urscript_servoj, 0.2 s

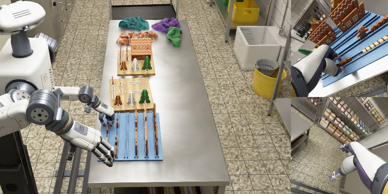R joints 52 117 -26 108 113 -74 5, 365 -507 1430, 0 0 -100, 100 0 0, 96, tips 15 -12 123, 21 106 124, 4 106 125, -13 107 122, -28 104 102. L joints -33 12 3 123 8 -53 6, 333 267 894, 0 0 -100, -100 -1 0, 11, tips 15 -28 124, 15 -65 125, 6 -43 74, -10 -40 66, -21 -39 60. Torso joints 898. Base. Camera 511 -1254 2189, 1 81 -59, 100 -1 1
servoj([0.9085, 2.0470, -0.4587, 1.8893, 1.9712, -1.2887, 0.0891]) # right
rq_move(0) # right
set_thumb([0.015, -0.012, 0.123]) # right
set_index([0.021, 0.106, 0.124]) # right
set_middle([0.004, 0.106, 0.125]) # right
set_ring([-0.013, 0.107, 0.122]) # right
set_little([-0.028, 0.104, 0.102]) # right
servoj([-0.5677, 0.2112, 0.0549, 2.1441, 0.1430, -0.9317, 0.0991]) # left
rq_move(226) # left
set_thumb([0.015, -0.028, 0.124]) # left
set_index([0.015, -0.065, 0.125]) # left
set_middle([0.006, -0.043, 0.074]) # left
set_ring([-0.010, -0.040, 0.066]) # left
set_little([-0.021, -0.039, 0.060]) # left
set_torso([0.898])
set_base([0.000, 0.000, 0.0000])

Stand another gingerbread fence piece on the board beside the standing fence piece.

servoj([-0.5693, 0.2108, 0.0550, 2.1446, 0.1423, -0.9309, 0.0991]) # left
rq_move(231) # left
set_thumb([0.015, -0.031, 0.124]) # left
set_index([0.015, -0.062, 0.125]) # left
set_base([0.000, 0.000, -0.0003])
